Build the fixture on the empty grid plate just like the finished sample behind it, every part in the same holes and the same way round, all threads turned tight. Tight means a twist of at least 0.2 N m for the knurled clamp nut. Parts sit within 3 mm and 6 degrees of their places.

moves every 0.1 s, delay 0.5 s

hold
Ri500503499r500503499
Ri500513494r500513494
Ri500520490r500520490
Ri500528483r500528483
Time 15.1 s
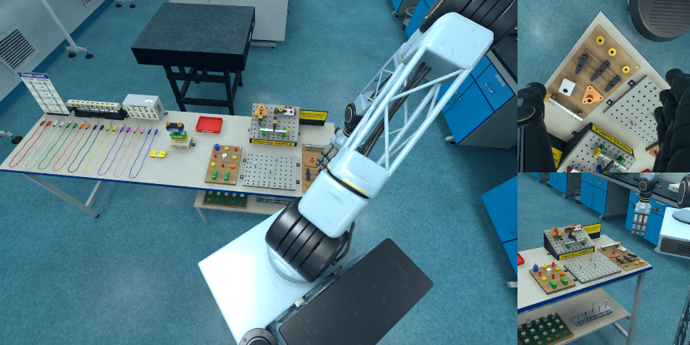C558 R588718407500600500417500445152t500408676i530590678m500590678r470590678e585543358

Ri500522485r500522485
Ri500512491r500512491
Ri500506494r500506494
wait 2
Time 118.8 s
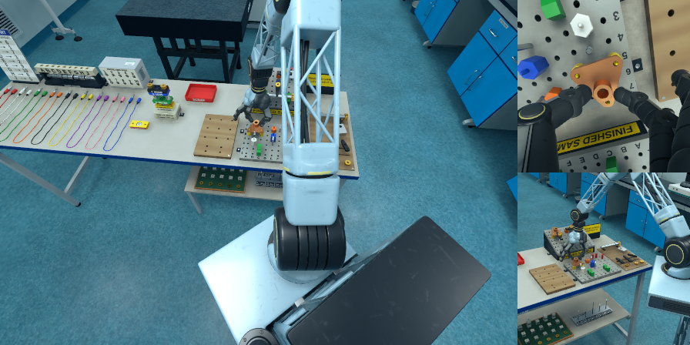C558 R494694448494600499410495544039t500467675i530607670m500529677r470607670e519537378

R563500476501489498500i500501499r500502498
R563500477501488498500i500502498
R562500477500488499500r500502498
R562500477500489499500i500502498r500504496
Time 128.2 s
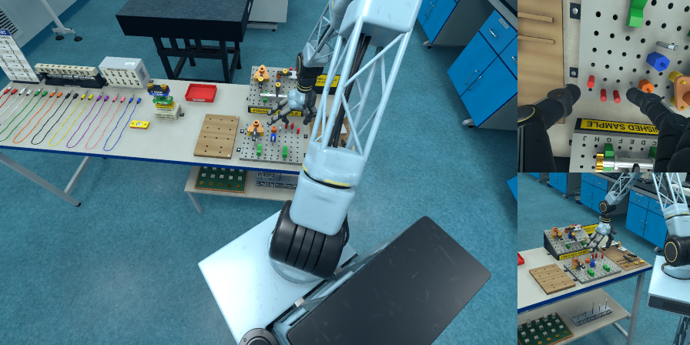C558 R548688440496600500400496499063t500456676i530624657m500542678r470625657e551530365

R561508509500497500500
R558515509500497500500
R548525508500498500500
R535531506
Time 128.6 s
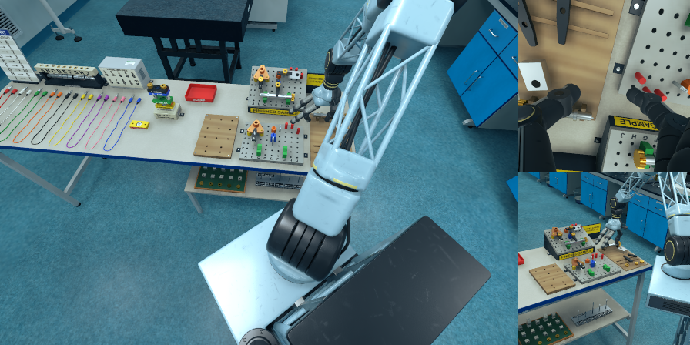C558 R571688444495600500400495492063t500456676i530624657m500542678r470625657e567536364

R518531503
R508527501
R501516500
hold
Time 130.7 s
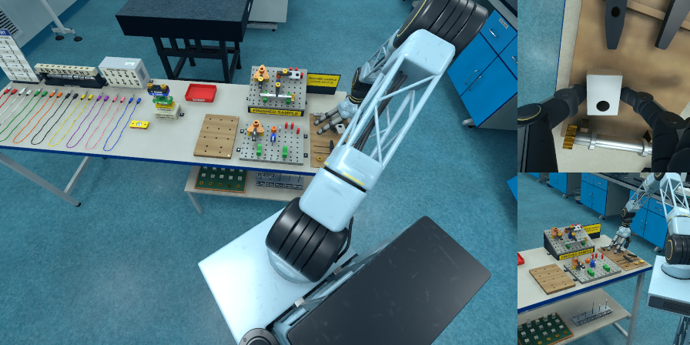C558 R599712449495600499401495488041t500466676i530624657m500530679r470625657e585558372

Rt500522493i500492506m500468487r500492506
R500497500i500492506r500492506
R500492500i500492505r500492505
R499485500i500492505r500492505
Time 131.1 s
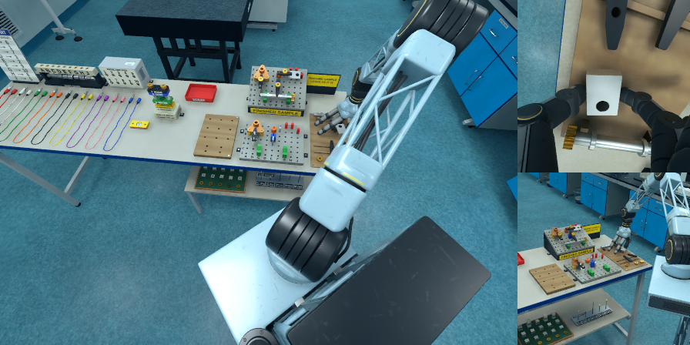C558 R599712449495600499401495488038t500467676i530618662m500528678r470619662e585558372

R499476499i500492505r500492505
R499466499i500492505r500492505
R497456499i500493504r500492504
R494446499
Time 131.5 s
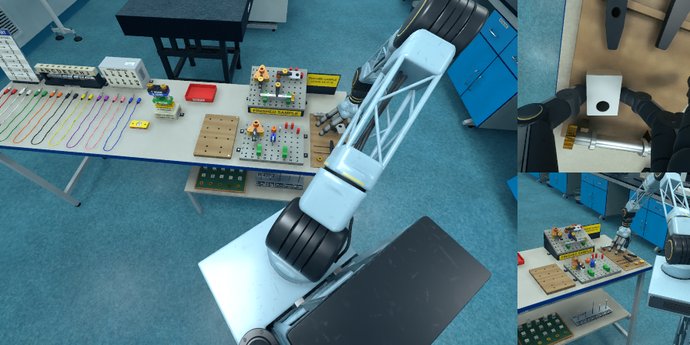C558 R599710449495600499401495488038t500468676i530608669m500528678r470609669e585557372

R490440498500501500500
R487437498500504500500i500498500r500496501
R480440496500512500500
R472443495499523501500i500498501
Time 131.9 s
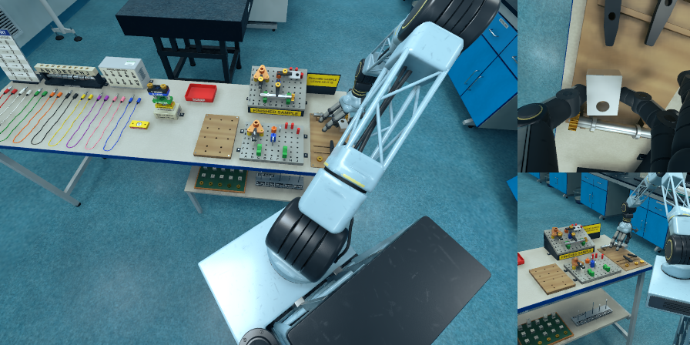C558 R598698449495600499401495488038t500468676i530601674m500528678r470601674e582549367

R462450493499532501500i500498501
R455458491500538500500
R449471490500540500500
R447483490500540500500
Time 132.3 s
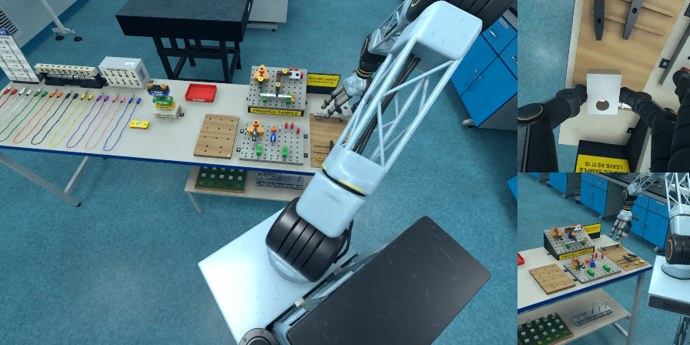C558 R591672448495600500400495499038t500468676i530597675m500528678r470594676e574535358

R448493490500539501500
R449503490500538501500
R451509490500538501500
R453519492499538500500
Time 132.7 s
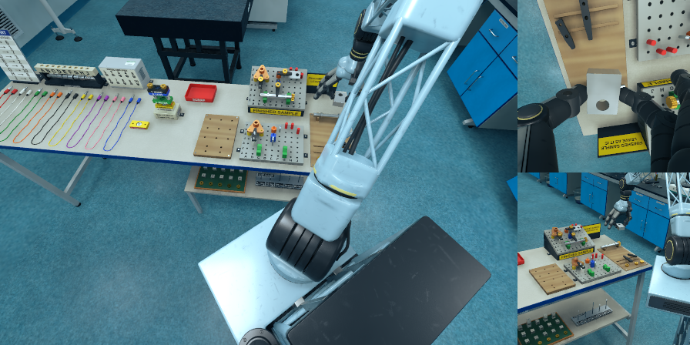C558 R573656444496600503413495550038t500468676i530595676m500528678r470594676e557521350

R456530493499538500500
R460541493500536500500
R467550493500534500500
R475555495500529500500
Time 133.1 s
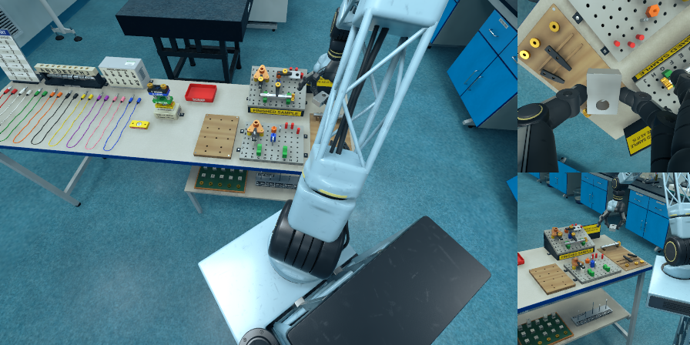C558 R553658440497600505452494587038t500468676i530595676m500528678r470594676e542516348

R482559497500517500500
R488558498501507500500
R494551498
R497542499
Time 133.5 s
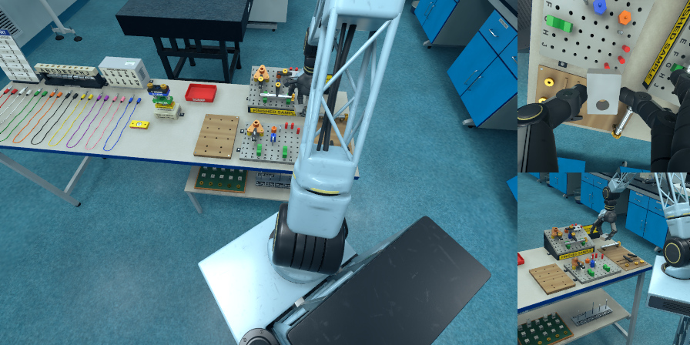C558 R538676438500600505499495600038t500468676i530595676m500528678r470594676e530519356

R499532500
R500521500
R500509500
R500502499
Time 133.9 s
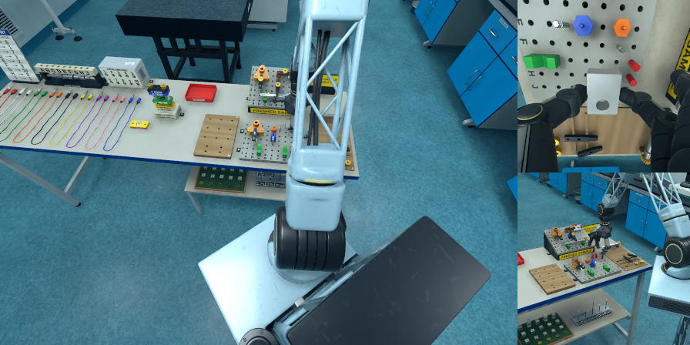C558 R534696437501600505511495599038t500468676i530595676m500528678r470594676e525530370

hold
hold
hold
R500500500499500501500
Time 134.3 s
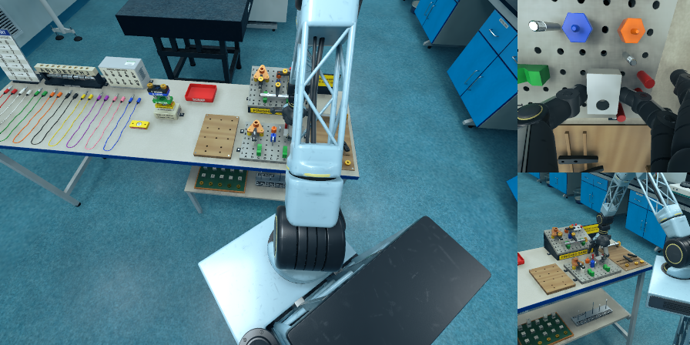C558 R533706437501600505510495599038t500468676i530595676m500528678r470594676e526536376

R501500501499501502500
R501501501499501502500
R501502500
R499503500500500501500
R500503500
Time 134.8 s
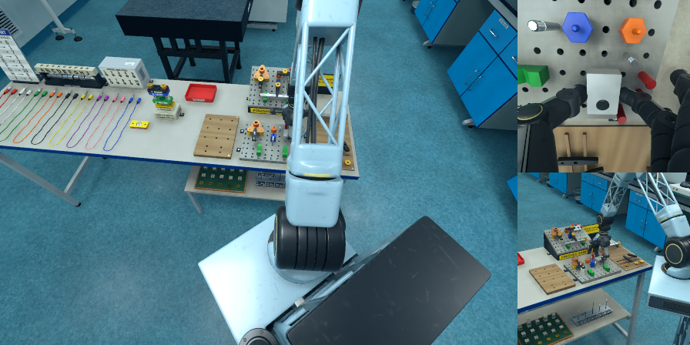C558 R533706437501600505510495599038t500468676i530595676m500528678r470594676e526536376

R500502500
hold
hold
hold
